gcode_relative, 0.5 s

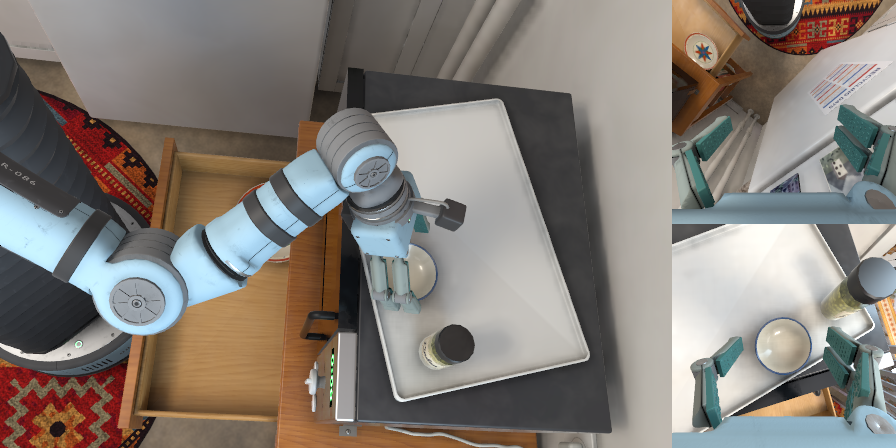R 394 -628 1119, 18 -46 -87, -86 -50 9, 100. L 538 85 1245, 0 0 -100, 0 100 0, 120. Camera 129 -647 1784, 32 17 -93, 73 -67 13

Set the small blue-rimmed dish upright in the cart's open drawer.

T1 G91 G1 X2.0 Y-7.9 Z-14.5
